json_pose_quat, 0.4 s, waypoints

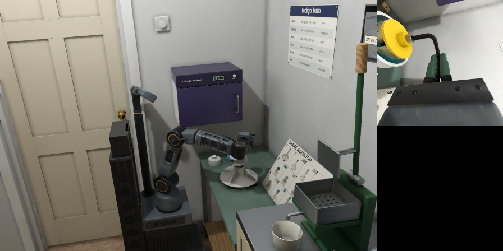R 515 -98 294, 53 85 1, -1 -1 100, 6. Base. Camera 8 -1577 963, 12 93 -36, 99 -15 -6
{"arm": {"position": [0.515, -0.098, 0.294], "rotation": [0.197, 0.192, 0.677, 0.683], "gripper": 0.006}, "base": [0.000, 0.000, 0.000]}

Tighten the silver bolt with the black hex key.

{"arm": {"position": [0.515, -0.098, 0.290], "rotation": [0.198, 0.192, 0.678, 0.681], "gripper": 0.000}}
